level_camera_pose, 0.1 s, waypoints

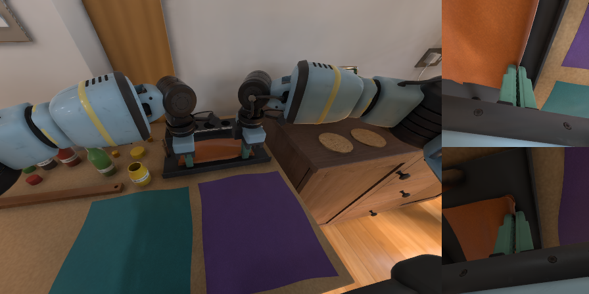R 78 342 339, -1 100 1, 21 1 -98, 4. L -97 342 302, 0 100 0, 19 0 -98, 2. Base. Head -11 43. Camera 367, 0 68 73, 100 0 0
R519585335499600501521501402004 L476585325500600500519500402002 B500500500 E500500

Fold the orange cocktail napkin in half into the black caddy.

R520586335500600500521500402000 L476586326500600500519500402000 B500499500
